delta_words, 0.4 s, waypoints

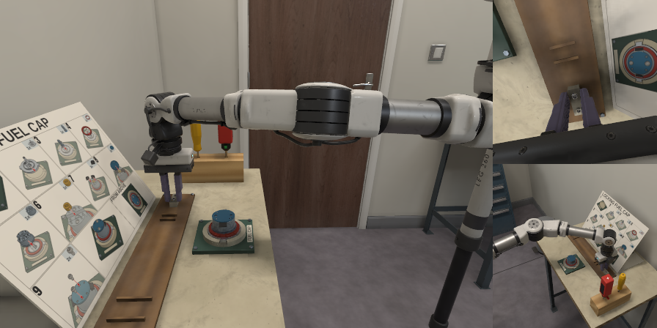R -187 351 670, 1 100 -1, -100 1 -1, 18. Camera 385, 0 37 93, 100 1 0

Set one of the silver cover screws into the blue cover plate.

R tipaway 0 close 18
